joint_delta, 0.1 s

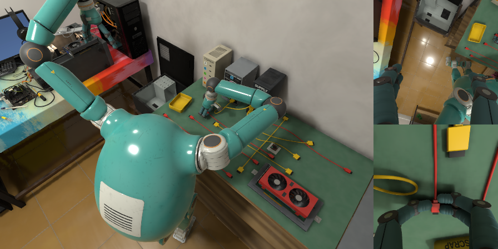R joints 108 58 -77 115 87 -77 -78, 463 -76 799, 5 12 -99, -94 35 0, 9, tips 0 -15 128, 12 10 128, -12 13 130. L joints 47 147 5 83 -35 115 -77, 328 389 1221, 0 0 -100, 0 -100 0, 126, tips 0 75 145, 12 -74 147, -12 -74 147. Torso joints 359. Base. Camera -296 -333 1722, 55 28 -79, 41 -91 -4

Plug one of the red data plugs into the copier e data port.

R499501500500498501499491t500511494i500491497m500491495 L499500501499500500500500
